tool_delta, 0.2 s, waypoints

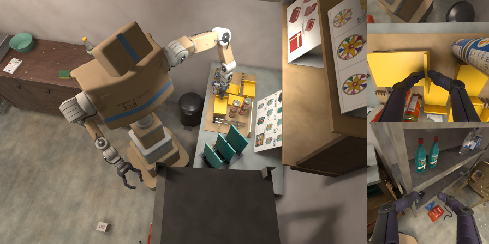R -286 1316 239, 59 52 -61, -69 -6 -72, 40, tips 0 -29 146, 0 28 147. L 265 1384 881, 0 100 -9, 14 9 99, 0, tips 0 7 145, 0 -9 146. Base. Camera 2306, -1 90 44, 100 1 0

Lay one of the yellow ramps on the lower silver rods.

R500500500500500500501t500501500i500501499 L507458497504500488501t500474484i500540470 B500500500
